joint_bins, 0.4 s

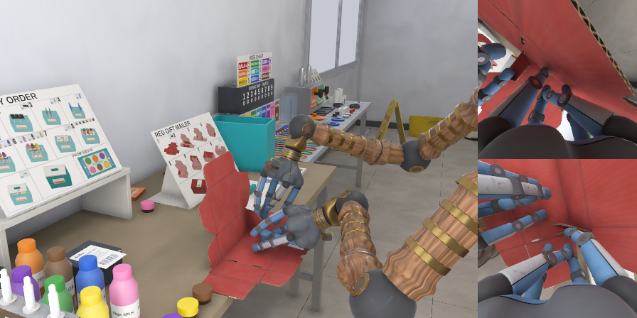R joints 45 44 -74 103 51 -87 99, 716 -103 824, 24 33 -91, 57 -81 -15, 0, tips 0 27 161, 29 6 188, -1 36 190, -32 4 190. L joints 39 40 -106 110 -18 -82 78, 685 -4 779, 84 2 -54, -54 0 -84, 0, tips 0 -28 160, 31 -5 190, -1 -36 190, -32 -4 190. Torso joints 301. Base. Camera 265 1083 1377, 40 -87 -29, -91 -42 0

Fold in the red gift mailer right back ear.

105 129 134 110 114 138 153 0 128 128 128 128 127 128 128 128 128 128 128 128 128 128 128 128 128 128 128 0 128 128 128 129 128 128 128 129 128 128 128 128 128 128 128 128
